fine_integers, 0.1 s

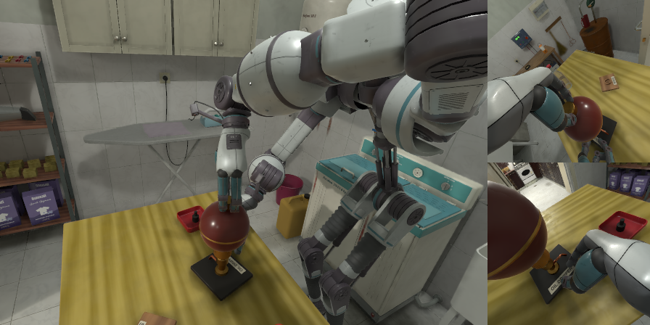R 578 134 38, 16 73 -67, 85 -45 -29, 12, tips 21 35 153, 23 81 155, 9 54 93. L 617 186 258, -1 0 -100, -17 -99 1, 27, tips 21 -33 153, 31 -81 155, 6 -80 155. Camera 778 709 639, -31 -83 -45, -95 31 9
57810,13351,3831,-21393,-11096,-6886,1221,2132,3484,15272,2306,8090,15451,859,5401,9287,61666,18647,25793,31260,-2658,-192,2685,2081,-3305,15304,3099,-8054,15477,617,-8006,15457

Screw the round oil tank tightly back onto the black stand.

57806,13336,3843,-21391,-11095,-6889,1197,2120,3427,15270,2301,8067,15450,881,5365,9256,61604,18628,25544,31179,-3521,-193,1212,2700,-7113,13899,2921,-5229,14374,686,-6908,15046
